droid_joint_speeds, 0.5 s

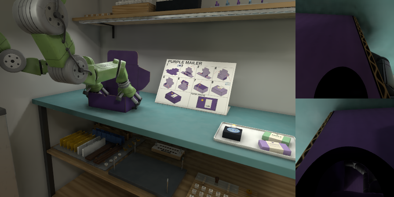R joints -7 -18 34 77 17 -77 -66, 531 -165 8, 47 -2 -88, -8 100 -6, 5, tips 18 -16 131, 18 4 127, -18 4 130, -18 -17 130. L joints -27 -17 38 72 9 -85 -29, 501 51 12, 44 7 -90, -13 99 1, 27, tips 18 21 130, 18 -22 131, -18 -22 131, -18 22 131. Torso joints 835. Base. Camera -308 -733 320, 84 47 -25, 50 -87 3

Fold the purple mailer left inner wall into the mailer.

[0.00, -0.01, 0.00, 0.01, 0.00, 0.00, 0.00, 1.00, 0.000, 0.000, 0.000, 0.000, 0.000, 0.000, 0.000, 0.000, 0.000, 0.000, 0.000, 0.000, -0.04, -0.04, 0.10, 0.06, 0.02, -0.18, 0.09, 0.83, 0.000, -0.010, 0.000, 0.000, 0.002, -0.001, 0.000, 0.009, 0.000, 0.000, -0.018, -0.002, 0.001, 0.000, 0.000, 0.000]
